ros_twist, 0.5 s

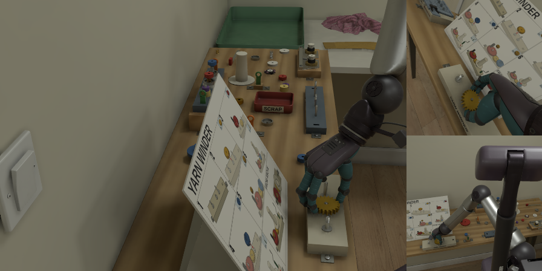R 490 425 41, 0 -1 -100, 83 56 0, 49, tips 15 14 124, 24 79 125, 7 78 125, -10 41 62, -21 40 56. Base. Camera 511 1317 673, 22 -85 -48, -97 -23 -3

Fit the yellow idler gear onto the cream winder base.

twist: {linear: {x: 0.001, y: 0.001, z: -0.001}, angular: {x: 0.00, y: 0.00, z: 0.00}}
gripper: {position: 0.064}
thumb: {thumb_x: -0.001, thumb_y: -0.022, thumb_z: 0.002}
index: {index_x: 0.001, index_y: 0.021, index_z: 0.001}
middle: {middle_x: 0.000, middle_y: 0.017, middle_z: 0.001}
ring: {ring_x: 0.000, ring_y: 0.000, ring_z: 0.002}
little: {little_x: -0.001, little_y: -0.002, little_z: 0.004}
cmd_vel: {linear: {x: 0.000, y: 0.000}, angular: {z: 0.000}}
